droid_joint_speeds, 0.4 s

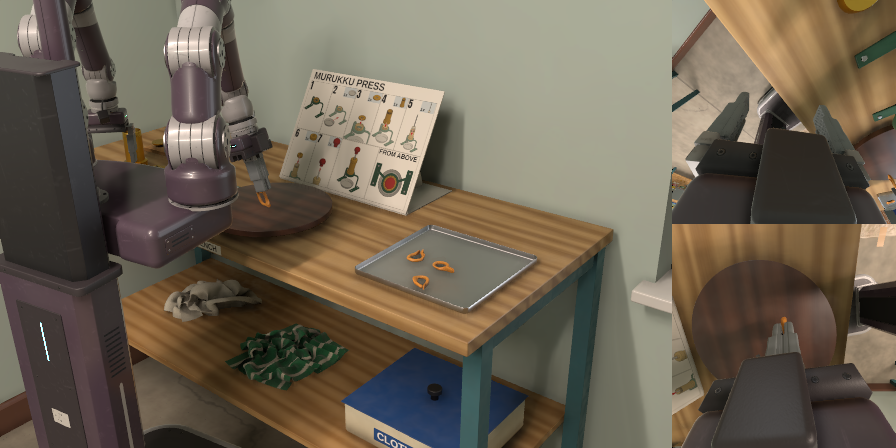R joints -28 18 26 111 -26 38 143, 352 -102 900, -1 -31 -95, -100 4 0, 3. L joints 30 8 31 115 -1 26 5, 320 340 907, 0 0 -100, 57 -82 0, 94. Torso joints 678. Base. Camera -973 -1136 1543, 77 49 -41, 52 -85 -3

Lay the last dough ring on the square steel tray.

[0.44, -0.19, 0.03, 0.22, -0.03, -0.05, 0.07, 0.93, 0.00, 0.01, 0.02, -0.01, 0.00, -0.02, 0.00, 0.00, 0.008, 0.000, 0.000, 0.000]
